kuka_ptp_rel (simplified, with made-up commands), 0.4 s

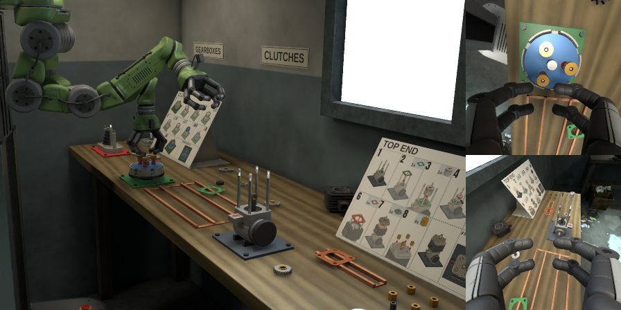R joints -6 -20 89 57 97 114 -81, 570 -331 330, 44 -68 -59, -84 -54 0, 28, tips 18 -22 131, 18 22 130, -18 22 131, -18 -22 130. L joints -34 -29 82 56 54 -140 -71, 395 -14 108, 1 -1 -100, 93 37 0, 28, tips 18 22 130, 18 -22 130, -18 -22 131, -18 22 130. Torso joints 726. Base. Camera 270 -1861 548, 23 95 -23, 97 -23 1

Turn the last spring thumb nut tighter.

R: PTP_REL {A1 -0.08, A2 0.63, A3 -1.25, A4 1.20, A5 -0.42, A6 0.65, A7 -0.71}
R: GRIP(27.7)
L: PTP_REL {A1 -0.09, A2 -0.08, A3 0.03, A4 0.01, A5 0.02, A6 -0.22, A7 -0.32}
L: GRIP(27.8)
